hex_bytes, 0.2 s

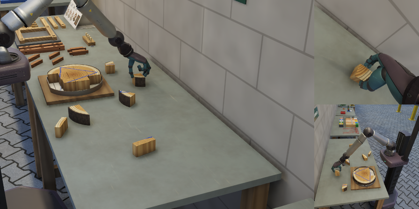R -87 835 2076, 1 100 0, 93 -1 38, 50, tips 15 14 124, 23 79 125, 7 80 125, -10 40 66, -22 39 59. Base. Camera 892, 0 44 90, 100 -1 0

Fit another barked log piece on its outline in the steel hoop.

8067F883D8008008008F380282B8008007C48008007C5801800800800800800800800800800
